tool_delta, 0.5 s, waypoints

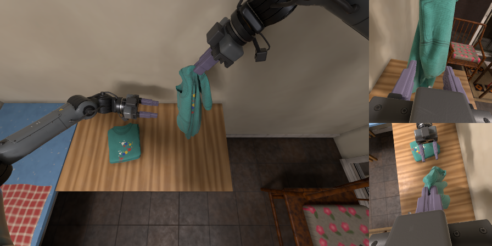R 43 312 312, -57 82 0, 0 0 100, 2. L -129 550 312, 97 24 0, 0 0 -100, 50. Base. Head 0 66. Camera 925, 0 91 41, 100 0 0

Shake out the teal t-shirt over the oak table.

R500500500500500500498 L500500500500500500500 B500500500
